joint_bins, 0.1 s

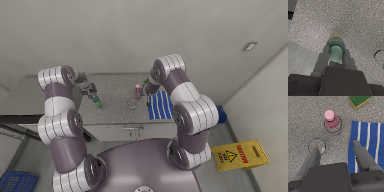R joints -9 24 45 94 1 -18 1, 527 -116 235, 58 9 -81, 12 -99 -2, 74. L joints 8 54 9 77 0 31 0, 578 258 222, 15 2 -99, 13 -99 0, 31. Torso joints 924. Camera 15 -13 937, 56 -11 -82, -20 -98 0

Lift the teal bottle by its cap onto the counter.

127 140 131 116 128 112 127 201 135 136 127 120 128 128 128 2 128
